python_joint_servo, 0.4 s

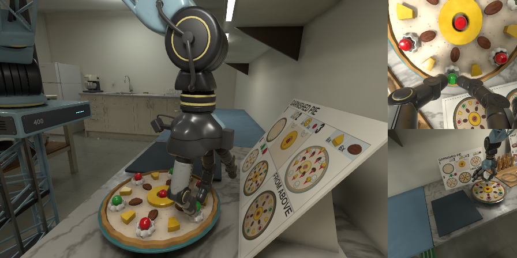R joints 37 43 17 94 -13 46 -75, 711 -304 85, 1 3 -100, 50 86 3, 13, tips 0 -19 176, 30 118 162, 0 17 178, -30 118 162. Torso joints 521. Camera 714 -603 305, -4 97 -25, 100 5 3
arm.servo_j([0.654, 0.742, 0.294, 1.635, -0.235, 0.799, -1.312])
arm.gripper.move(0.013)
arm.move_thumb(0.000, -0.019, 0.176)
arm.move_index(0.030, 0.118, 0.162)
arm.move_middle(0.000, 0.017, 0.178)
arm.move_ring(-0.030, 0.118, 0.162)
torso.move(0.521)

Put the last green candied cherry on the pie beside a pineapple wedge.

arm.servo_j([0.652, 0.753, 0.291, 1.637, -0.239, 0.786, -1.310])
arm.gripper.move(0.009)
arm.move_thumb(0.000, -0.018, 0.176)
arm.move_middle(0.000, 0.015, 0.178)
arm.move_ring(-0.030, 0.117, 0.162)
